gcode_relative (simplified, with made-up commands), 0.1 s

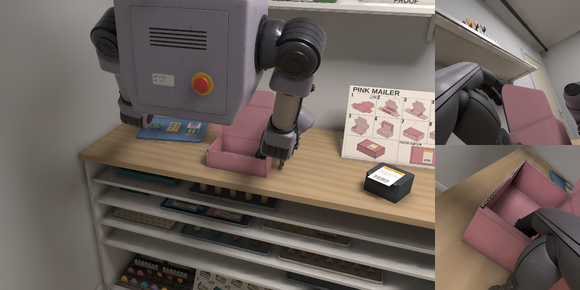R 491 -104 879, -4 -3 -100, -1 100 -2, 59, tips 15 10 124, 24 84 125, 5 84 125, -14 84 121, -36 84 110. L 579 101 1097, 10 -92 -38, -34 33 -88, 67, tips 15 -6 125, 24 -88 126, 5 -88 125, -14 -88 122, -37 -88 109. Base. Camera -786 -328 1593, 85 29 -44, 33 -94 1

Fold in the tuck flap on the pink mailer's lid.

T1 G91 G1 X0.0 Y0.0 Z0.0 A0.0 B0.0 C0.0 S62.2
T2 G91 G1 X-3.4 Y-1.7 Z-1.0 A-0.1 B-5.4 C-1.0 S67.5
